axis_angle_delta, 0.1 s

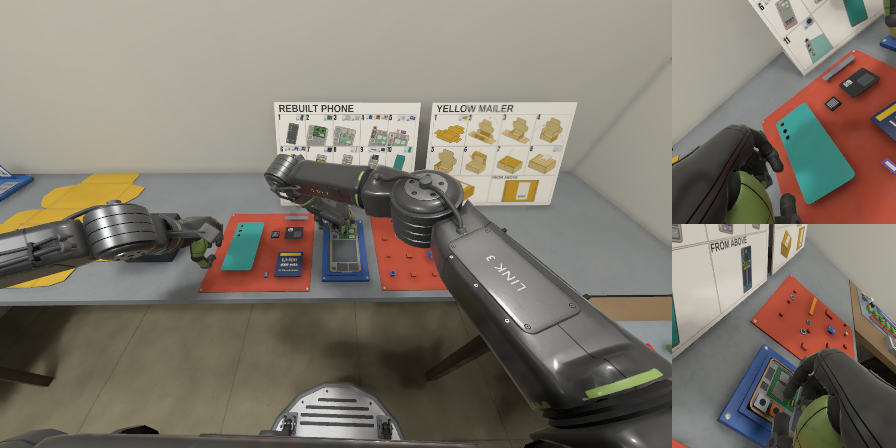R 520 18 22, -1 -2 -100, 3 -100 2, 7, tips 18 31 106, 18 63 108, 7 43 74, -10 41 66, -22 39 59. L 403 290 62, 0 0 -100, -100 -4 0, 13, tips 17 -27 107, 17 -67 108, 6 -43 74, -10 -40 66, -21 -39 60. Base. Camera 102 5 487, 69 2 -73, 3 -100 0

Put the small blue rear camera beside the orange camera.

right position: -1.3 -1.4 0.6; gripper: 0.9; thumb: -0.1 -0.2 0.0; index: -0.1 0.1 0.0; middle: 0.0 0.0 0.0; ring: 0.0 0.0 -0.1; little: 0.0 0.0 0.0
left position: 0.0 0.0 0.0; gripper: 1.4; thumb: 0.0 0.0 0.0; index: 0.1 0.0 0.0; middle: 0.0 0.0 0.0; ring: 0.0 0.0 0.0; little: 0.0 0.0 0.0
base: 0.0 0.0 0.0
